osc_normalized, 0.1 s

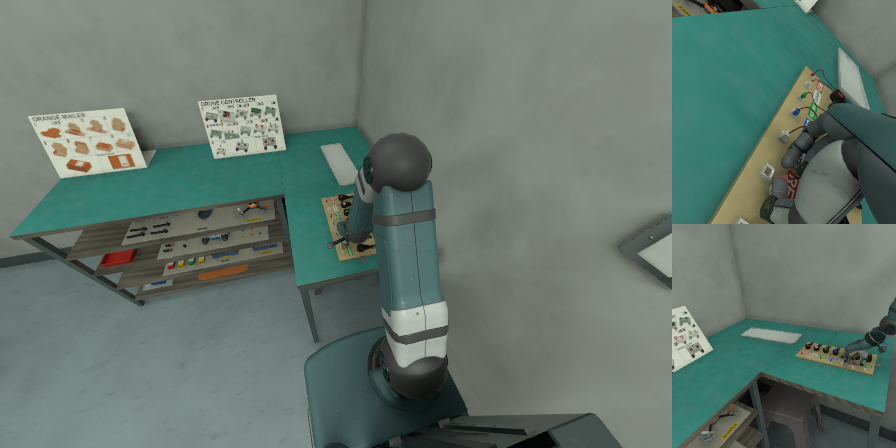R 536 -8 11, 2 -1 -100, 100 -4 2, 6, tips 18 32 106, 18 62 108, 6 44 74. Base. Head -14 49. Camera 16 154 746, 64 -16 -75, -25 -97 0

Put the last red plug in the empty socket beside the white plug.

[0.000, 0.000, 0.000, 0.000, 0.000, 0.000, 0.88, 0.000, 0.000, 0.000, 0.000, 0.000, 0.000, 0.000, 0.000, 0.000, 0.000, 0.000, 0.000, 0.000, 0.000]
